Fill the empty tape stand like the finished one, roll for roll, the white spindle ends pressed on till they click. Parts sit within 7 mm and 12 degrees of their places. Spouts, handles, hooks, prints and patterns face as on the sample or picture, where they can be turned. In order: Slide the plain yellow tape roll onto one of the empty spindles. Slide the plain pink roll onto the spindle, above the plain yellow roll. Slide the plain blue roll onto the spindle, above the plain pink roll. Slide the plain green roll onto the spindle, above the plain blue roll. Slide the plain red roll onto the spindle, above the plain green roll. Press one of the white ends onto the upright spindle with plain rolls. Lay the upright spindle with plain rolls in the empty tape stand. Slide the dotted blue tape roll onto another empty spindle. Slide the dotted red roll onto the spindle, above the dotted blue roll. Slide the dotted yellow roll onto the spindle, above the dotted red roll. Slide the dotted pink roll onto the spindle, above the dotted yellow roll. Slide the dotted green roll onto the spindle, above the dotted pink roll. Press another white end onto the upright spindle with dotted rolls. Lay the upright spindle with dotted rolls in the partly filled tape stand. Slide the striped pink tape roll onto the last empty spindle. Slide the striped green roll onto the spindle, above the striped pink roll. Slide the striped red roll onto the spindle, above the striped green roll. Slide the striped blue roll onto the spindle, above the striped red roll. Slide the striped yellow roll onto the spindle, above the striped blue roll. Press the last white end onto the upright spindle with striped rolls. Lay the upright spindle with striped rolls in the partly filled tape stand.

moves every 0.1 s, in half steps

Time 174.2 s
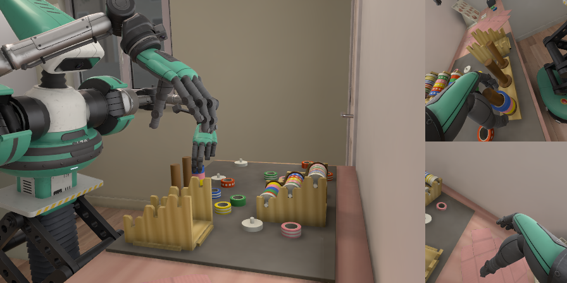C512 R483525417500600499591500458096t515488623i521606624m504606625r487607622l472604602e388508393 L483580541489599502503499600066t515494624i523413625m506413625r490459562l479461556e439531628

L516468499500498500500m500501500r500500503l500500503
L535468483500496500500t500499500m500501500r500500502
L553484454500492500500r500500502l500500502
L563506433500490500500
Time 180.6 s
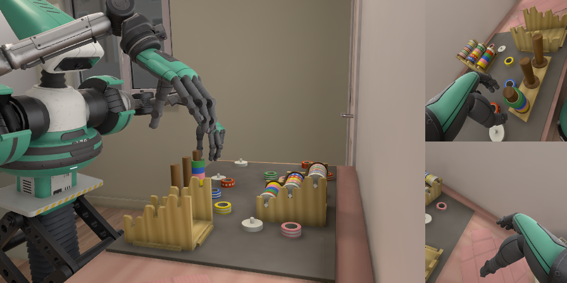C512 R483525417500600499591500458096t515488623i521606624m504606625r487607622l472604602e388508393 L491573545491599493443500582056t515489624i524418625m507418626r490459562l478460556e428537631

L591510550495460502500t500504500r500501503e511504496
L593512551495460502500l500500502e515498496
L591514550496462500500r500500502
L591514550496460500500l501500501
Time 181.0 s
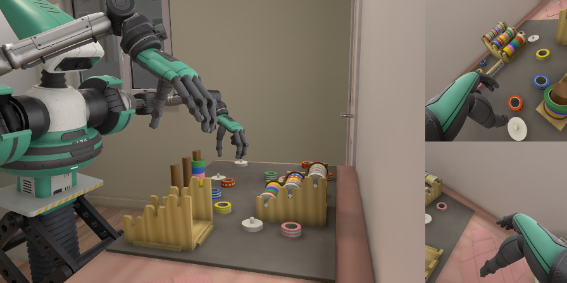C512 R483525417500600499591500458096t515488623i521606624m504606625r487607622l472604602e388508393 L512575556492599486420502560064t515493624i524414625m507414625r490460565l478460559e431536631

L591514550496460500500
L593512551494460499500
L593512551494460499500
L591514550496460500500
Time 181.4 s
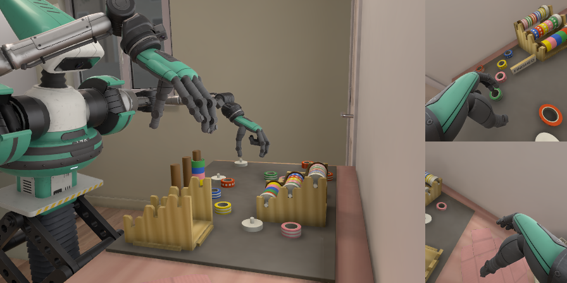C512 R483525417500600499591500458096t515488623i521606624m504606625r487607622l472604602e388508393 L532578567496598480407504535064t515493624i524414625m507414625r490460566l479461559e437533629

L592514549496460500500
L592512549496460500500
L592512549496460500500
L591512550496458500500
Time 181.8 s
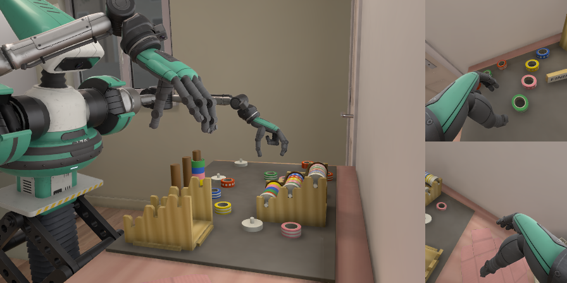C512 R483525417500600499591500458096t515488623i521606624m504606625r487607622l472604602e388508393 L551581577501597476400503508064t515493624i524414625m507414625r490460566l479461559e446530625

L591514550496458500500
L592514549496460500500
L592514549496460500500
L592512549496460500500e565486443
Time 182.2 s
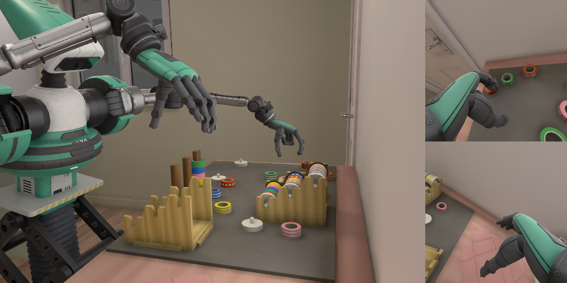C512 R483525417500600499591500458096t515488623i521606624m504606625r487607622l472604602e388508393 L570584587507596474402502479064t515493624i524414625m507414625r490460566l479461559e458528616

L590512548496460500500e569486431
L587512546496460500500e569498420
L565520536498468499500
L541526520498478499500
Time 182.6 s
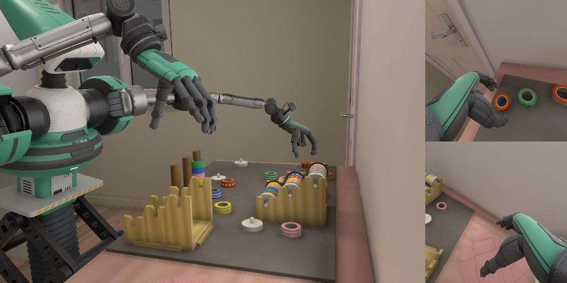C512 R484526417500600499591500458096t515488623i521606624m504606625r487607622l472604602e388508393 L584587595512596473409500458064t515493624i524414625m507414625r490460566l479461559e472528602

L520518510498488499500
L505508503
L500500500501498498500
hold
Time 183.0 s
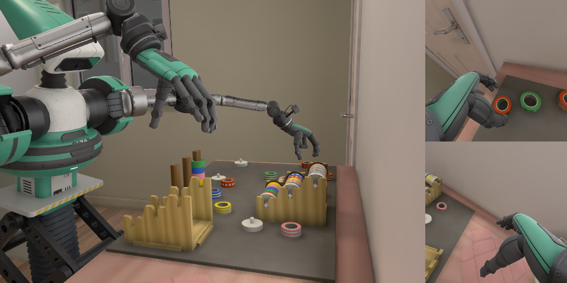C512 R483525417500600499591500458096t515488623i521606624m504606625r487607622l472604602e388508393 L587589596515595473412500453064t515493624i524414625m507414625r490460566l479461559e474529598

hold
L498522499502500501500t500497500i500503500m500503500
L496540498501500503500t500495500i500506500m500505500
L497540496t500495500m500505500
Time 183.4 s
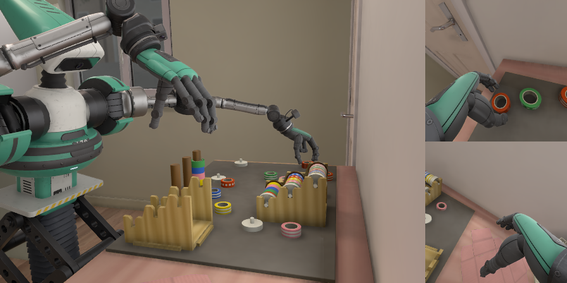C512 R483525417500600499591500458096t515488623i521606624m504606625r487607622l472604602e388508393 L587594595514596474412500453057t515489624i524418625m506417625r490460566l479461559e474531598

L501526498t500495500i500505500m500505500
L500514500t500496500i500505500m500505500
Lt500496500i500505500m500505500
Lt500496500i500505500m500505500
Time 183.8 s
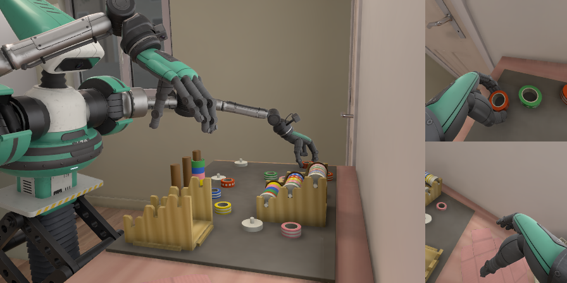C512 R483525417500600499591500458096t515488623i521606624m504606625r487607622l472604602e388508393 L587597595514596474412500453046t515485624i524424625m507423626r490460566l479461559e475533596

L497496501t500496500i500505500m500505500
L489478495500506500500t500496500i500505500m500505500
L477460489500514500500t500501500i500499500m500505500
L450454476500526500500t500499500i500501500m500501500
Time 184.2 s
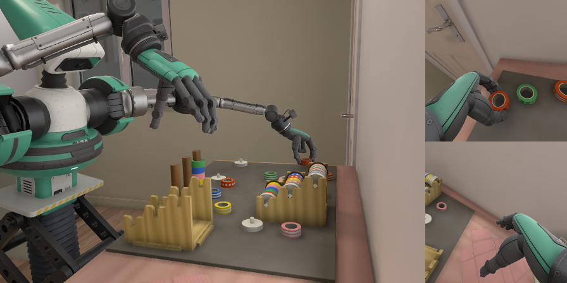C512 R484525417500600499591500458096t515488623i521606624m504606625r487607622l472604602e388508393 L583592594512596473409500458042t515484625i524426625m507428626r490460566l479461559e472530601

L423458461500536500500t500492499i499504499m500503499r500500499
L408464451500540500500t501483498i499508499m500506498r500500497l500500497
L404466450499540502500t501479496i499509498m499509497
L406468450499542502500i499509498r500500497
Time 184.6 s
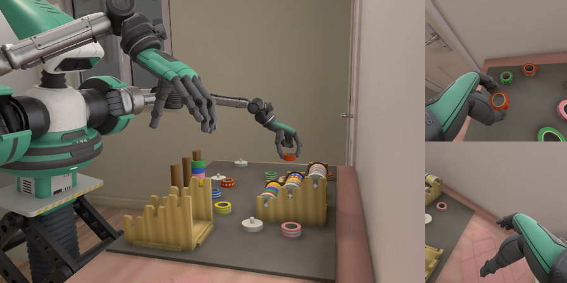C512 R483525417500600499591500458096t515488623i521606624m504606625r487607622l472604602e388508393 L565585584505596472401500485038t515481624i524428625m506428625r490460563l479461557e459528616

L407468449497542501500t502480496i499511498m500511497r500500497l501500498
L407468449497542501500l501499498
L404468450499542502500r500500497l501499498
L404468450499542502500r500500497l500500498
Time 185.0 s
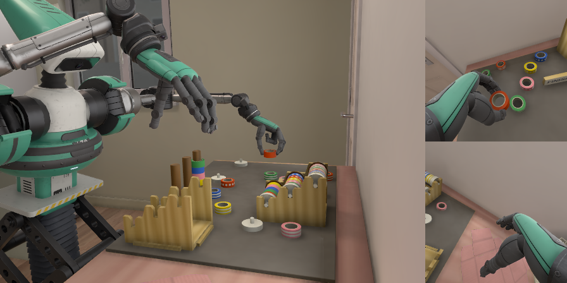C512 R483525417500600499591500458096t515488623i521606624m504606625r487607622l472604602e388508393 L548579575497596471401500510038t515481625i524428625m507428625r491460561l479460555e446530625

L407468449499542502500
L407468449499542502500m499510497r499499498l500500498
Re501500498 L407468449499542502500e467516513
L405468448498542504500
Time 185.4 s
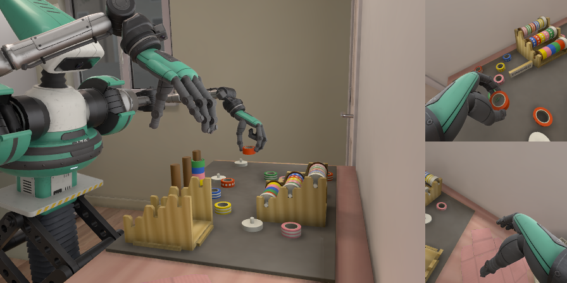C512 R484525417500600499591500458096t515488623i521606624m504606625r487607622l472604602e388508393 L526572563488596474409500541038t515481625i524428625m506429625r490460558l479460552e437533629

L405466448498542504500r500499499l500499499
L404472450501542503500
L407468449499542502500
L407468449499542502500t501480496r500499499l500499499
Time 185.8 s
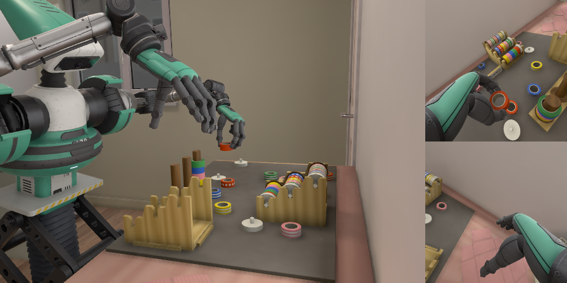C512 R483525417500600499591500458096t515488623i521606624m504606625r487607622l472604602e388508393 L509566554481596478422499563038t515481625i524428625m506429625r490459557l478459552e433535630

L407468449499542502500
L407468449499542502500e500504500
L411472450499540502500r499498499e505504498
L431488463499532502500e506504496
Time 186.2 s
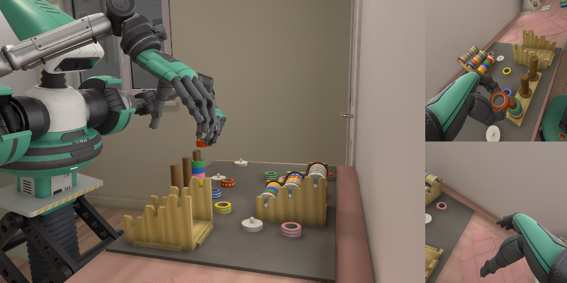C512 R483525417500600499591500458096t515488623i521606624m504606625r487607622l472604602e388509393 L488560543475596485446499584038t515481625i524428625m506429625r490457556l478458551e432536630

L458504477501522503500
L480508490498512504500
L493506497
hold
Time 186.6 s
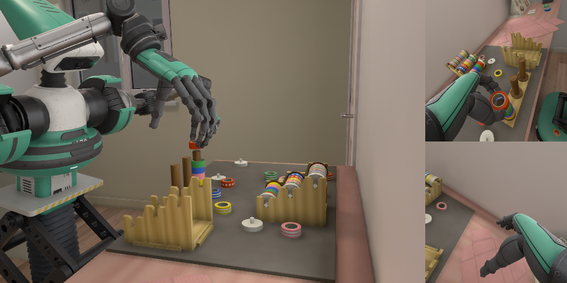C512 R483525417500600499591500458096t515488623i521606624m504606625r487607622l472604602e388509393 L484561542473595486452499588038t515481625i524428625m506429625r489457556l478458551e432536630

hold
L501508498t501490498i499505499m500505498
L501520498t501500500i500501500m500501500
L501530498t500501500i500499500m500499500
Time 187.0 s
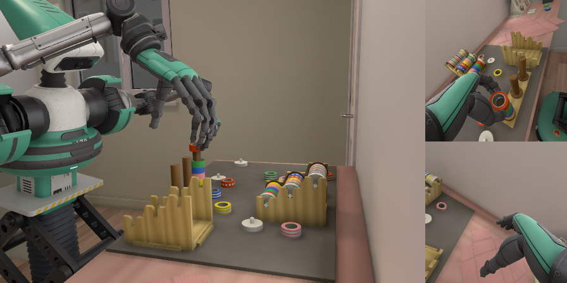C512 R483525417500600499591500458096t515488623i521606624m504606625r487607622l472604602e388509393 L484564541473595486453499588040t515483625i524428625m506428626r489457556l478458551e432536630

L500536500i500499500
L500536500t500499500i500499500m500499500
L500528500
L500516500
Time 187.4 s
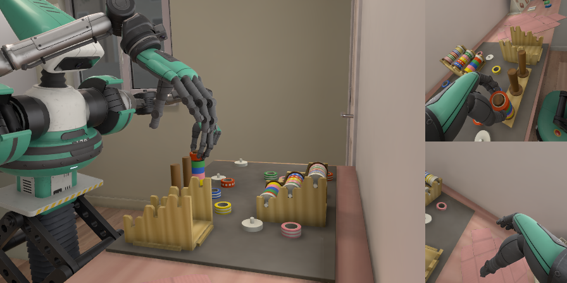C512 R483525417500600499591500458096t515488623i521606624m504606625r487607622l472604602e388509393 L484570541472595486452499588043t515484625i524426626m506427626r489457556l478458551e431536631

hold
L500500500
Lt500498500
Lt500501500i500497500m500497500
L500498500t500507499i500490499m500489499r500501502l500501501
L500496500t500514499i499485499m500484499r500502506l501502505
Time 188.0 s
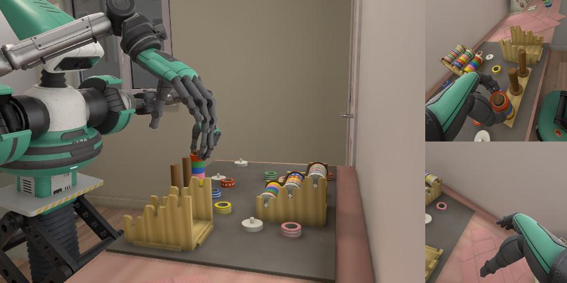C512 R483525417500600499591500458096t515488623i521606624m504606625r487607622l472604602e388509393 L484571541473595486452499588048t515486625i524423625m506422626r490457556l478458551e431536631

Lt500510500i499488500m500488500r500502504l500502504
L500496500r500502506l501501506
L500492500i500499500m500499500r500501505
L501486503r500501505l501501504
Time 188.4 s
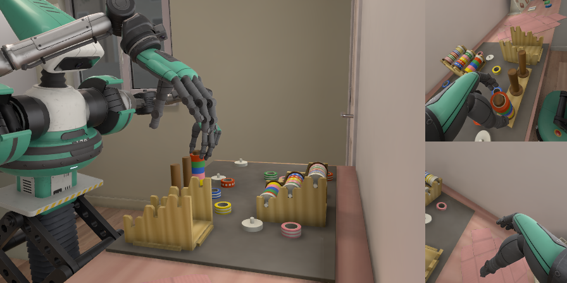C512 R483525417500600499591500458096t515488623i521606624m504606625r487607622l472604602e388509393 L484570541473595486452499588070t515496625i523411625m506411625r490460563l478460558e431536631

L512478512501504498500r500500502l500500502
L526472528503508495500r500500501l500500501
L540480555502512492500
L549496577503516490500e498508499
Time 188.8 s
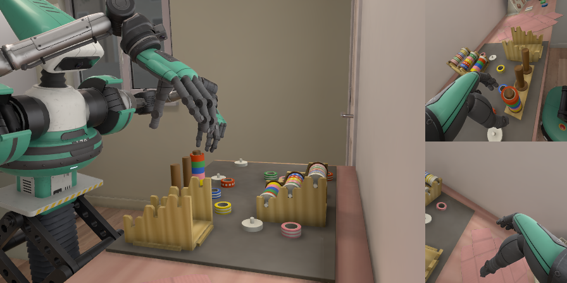C512 R483525417500600499591500458096t515488623i521606624m504606625r487607622l472604602e388509393 L490565549476596489458500591070t515496625i524411625m506411625r490460566l478461560e432535631

L551512589503520490500
L548522590503520488500
L547530591503518488500
L545532591503518488500
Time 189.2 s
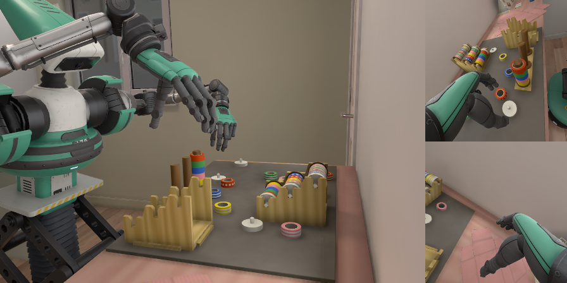C512 R484525417500600499591500458096t515488623i521606624m504606625r487607622l472604602e388509393 L500569566481598493469501595070t515496625i524411625m506411625r490460566l478461560e431536631

L545532591503518488500
L545532591505520489500
L545534591505520489500e524498492
L546532589503518488500
